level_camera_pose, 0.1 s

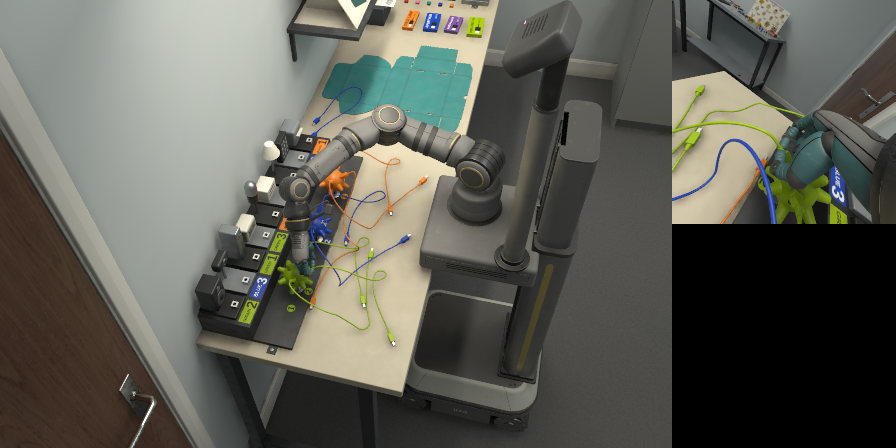R -154 1382 1001, 24 97 -10, -25 -4 -97, 0, tips 15 31 90, 17 45 92, 6 37 58. Base. Camera 1491, -5 77 64, 100 7 0
R462846500524597490475496403000t500500500i500500500m500500500 B500500500

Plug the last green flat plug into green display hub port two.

R461846500526596491473498404000t501506497i500494496m500500497
